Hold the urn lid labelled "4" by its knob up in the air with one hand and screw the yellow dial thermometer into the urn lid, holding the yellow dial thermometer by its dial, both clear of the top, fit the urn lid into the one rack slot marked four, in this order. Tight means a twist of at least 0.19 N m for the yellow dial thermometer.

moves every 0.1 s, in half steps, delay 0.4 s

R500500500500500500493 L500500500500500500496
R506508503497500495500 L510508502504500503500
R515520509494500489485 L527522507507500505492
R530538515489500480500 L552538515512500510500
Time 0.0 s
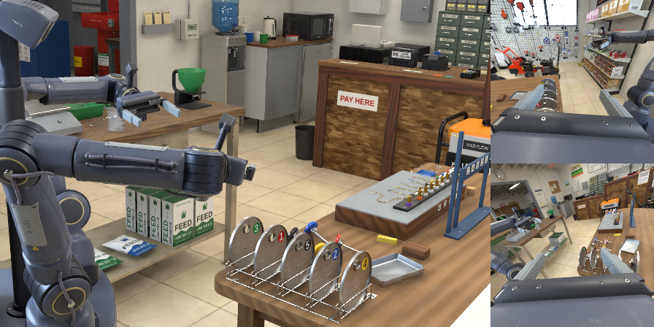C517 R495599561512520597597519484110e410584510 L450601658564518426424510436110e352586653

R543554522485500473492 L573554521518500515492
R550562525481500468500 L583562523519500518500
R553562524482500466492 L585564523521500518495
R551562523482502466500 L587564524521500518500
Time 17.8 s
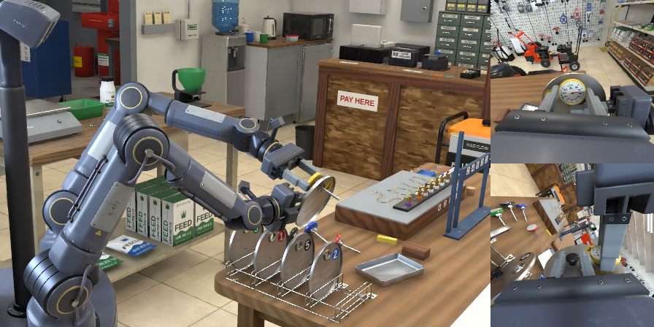C517 R546643626570510571530406484025e454588552 L550630621574535443433532433052e431594672

L498498500432468553500
L498498500427466556500
L498498498427466556500
L498498498427466556500
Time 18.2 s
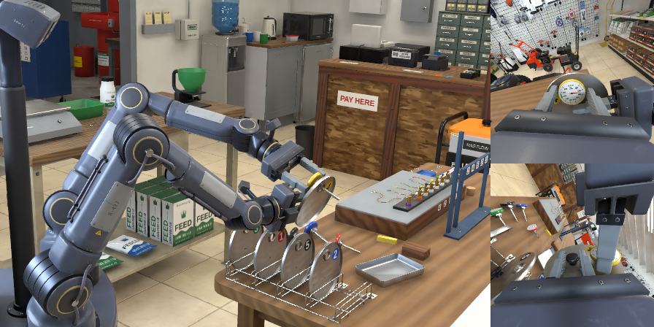C517 R546643626570510571530406484025e454588552 L550630621574535442435516426057e431593672

L498498500427464556500
L496498499434468551495
L496498499455478535500
L498500500486494510500
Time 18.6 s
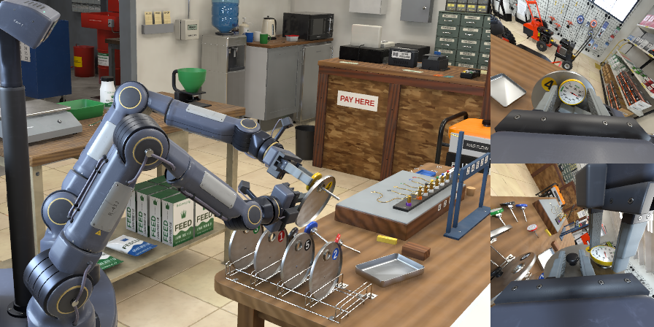C517 R546643626570510571530406484025e454588552 L550630621574535442463449422057e431591667

L498498500524512480495
L498498500556526457500
L498498500570532448500
L498498498573534444500
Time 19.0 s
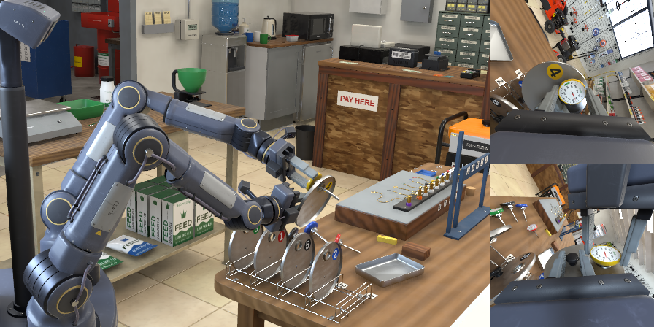C517 R546643626570510571530406484025e454588552 L550630621574535443490421440053e430590664

L498498500573534444500
L498498500571534446505
L498498500573534444500
L498498498568532447510
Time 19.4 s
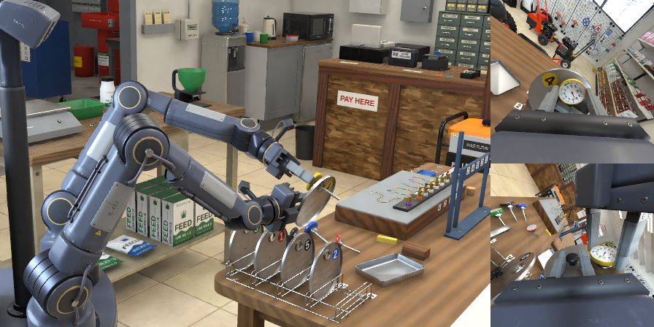C517 R546643626570510571530406483025e454588552 L550630621574535443453467419052e431591668

L498498498545522465505
L498498498519510485500
hold
hold
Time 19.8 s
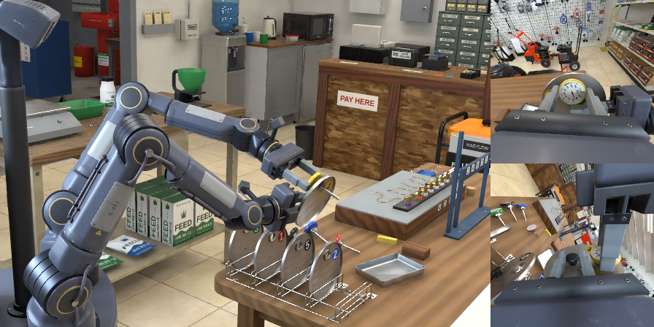C517 R546643626570510571530406484025e454588552 L550630621574535443433533433052e431593672

hold
hold
hold
hold
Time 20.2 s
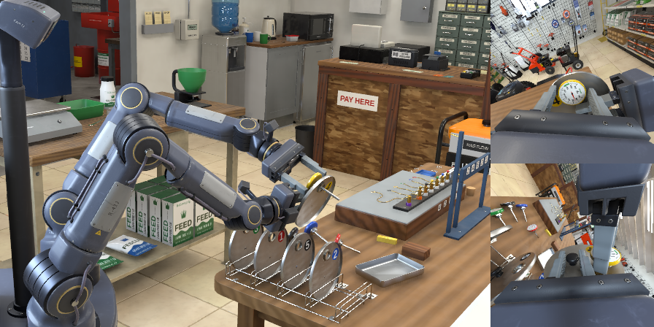C517 R546644626570510571531406484025e454588552 L550630621574535442433543440062e431594672

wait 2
L498498500469486523500
L498498500439472546500
L498498500429466554500
L498498500429466556500
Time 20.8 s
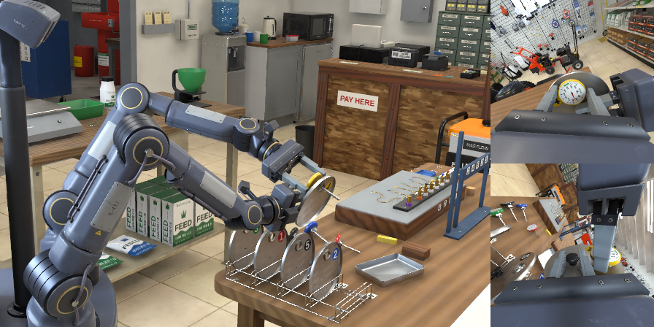C517 R546643626570510571530406484025e454588552 L550630621574535442432539438057e431594672

L496498499429466554500
L498498500427464556500
L498500500427466556500
L498498500432468551495
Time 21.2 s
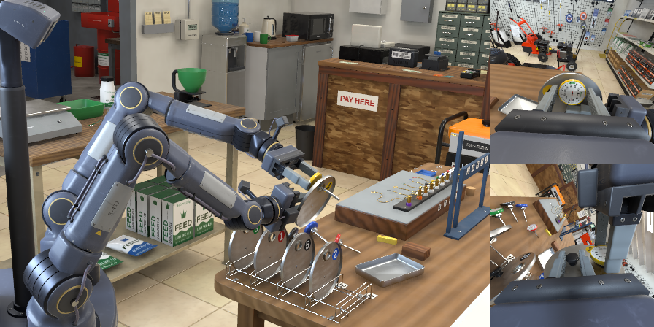C517 R546643626570510571530406484025e454588552 L550630621574535442445482419057e431592668

L498500500457478535500
L498500500488492510500
L498498500528510481500
L498498500558526458495
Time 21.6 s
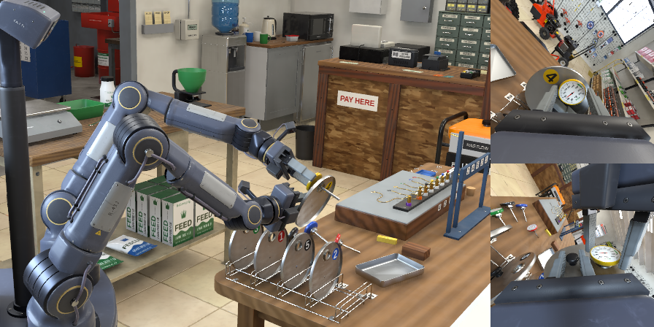C517 R546643626570510571531406484025e454588552 L550630621574535442484426435057e431590664

L498498500571534446500
L498498500573534444495
L498498500573534444500
L498498500575536444500e505514527
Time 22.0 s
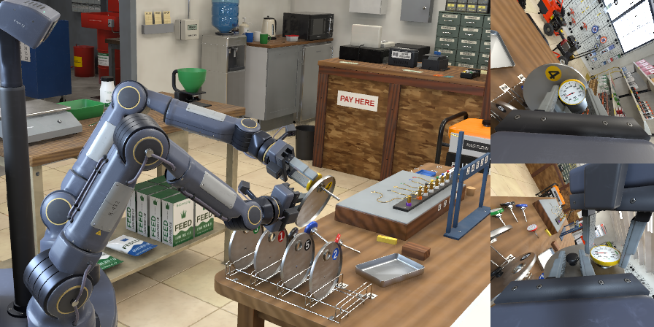C517 R546643626570510571531406483025e454588552 L550630621574536443474438426053e431590664

L498500500573534446500
L498498500566532449510
L498498500544522467505
L498498500516508489500
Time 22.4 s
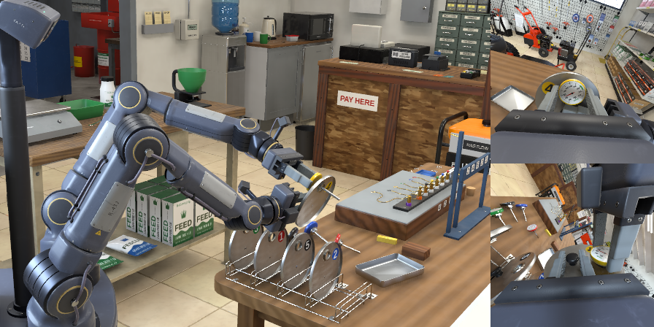C517 R546643626570510571530406484025e454588552 L550630621575536444439502421052e431592669

L498498500476488518500
L498500498444474543500
L496498497430468552500
L496498499427466554500
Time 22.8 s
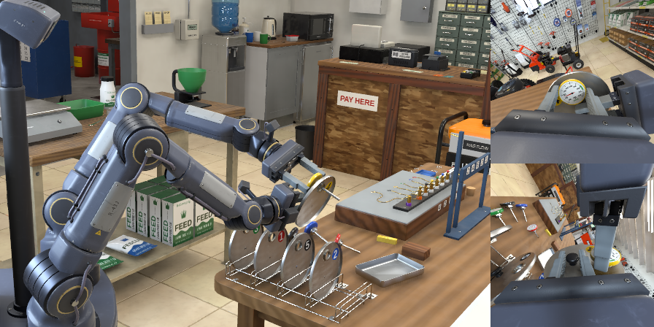C517 R546643626570510571531406484025e454588552 L550630621574535443433541438059e431594672

L498498500427464554500
L498498498427464554500
L498498498427466554500
L498498500432468551495
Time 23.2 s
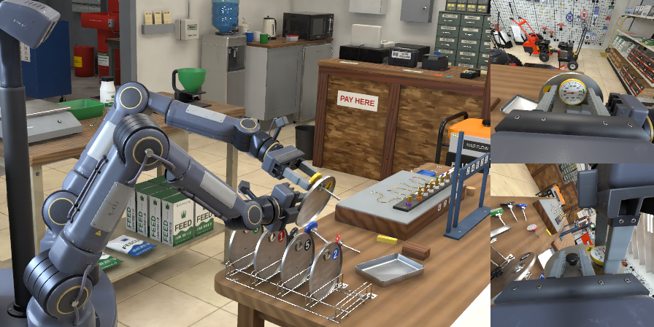C517 R546643626570510571530406484025e454588552 L550630621574535443445483418057e431592668

L498498500455478535500
L496498499484492511500
L498498500524512480500
L498498500556526457495
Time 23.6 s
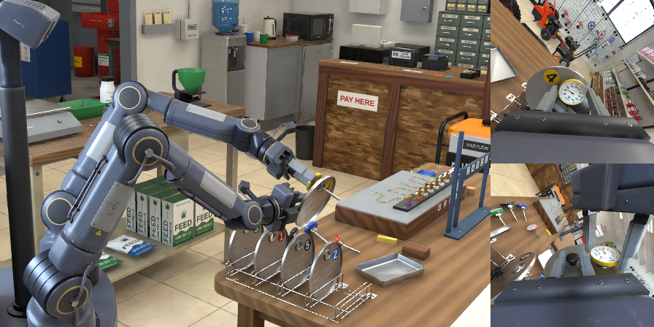C517 R546643626570510571530406484025e454588552 L550630621574535443484427433057e431590664

L498500500573534446500
L498498500573534446495
L498498500573534446500
L498498500573534446500
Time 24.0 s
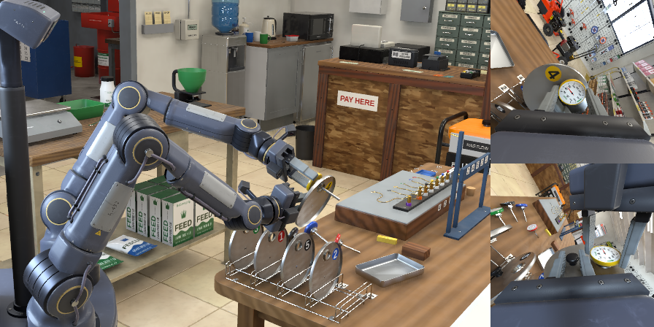C517 R546643626570510571531406484025e454588552 L550630621575535443473438426052e431590665

L498500500573534446500
L498498500568532449510
L498498500547522466505
L498498500516508489500
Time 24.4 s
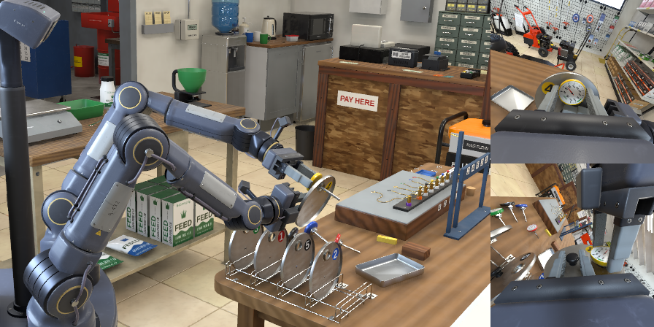C517 R546643626570510571531406484025e454588552 L550630621575535443437509423052e431592669

L498498500476488518500
L498500500444472543500
L496498497428466552500
L496498497427466554500
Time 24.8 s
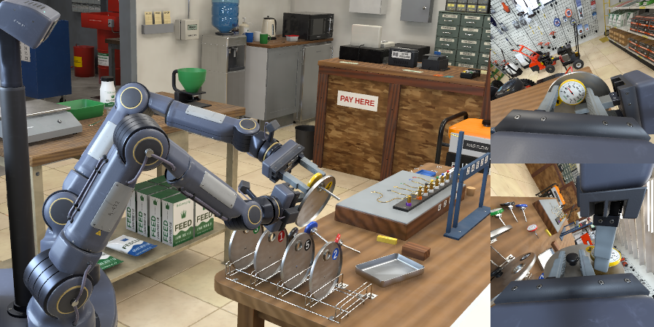C517 R546643626570510571531406484025e454588552 L550630621574535443433539437057e431593672

L498498500427466554500
L498498500427466554500
L498498500427466554500
L498498498432468551495
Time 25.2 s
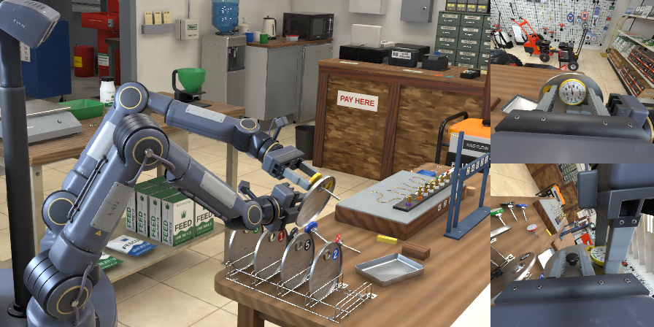C517 R546643626570510571530406484025e454588552 L550630621574536443449475418057e431591668

L498498500455478535500
L498498500486492512500
L498498500526510480500
L498500500556526457495
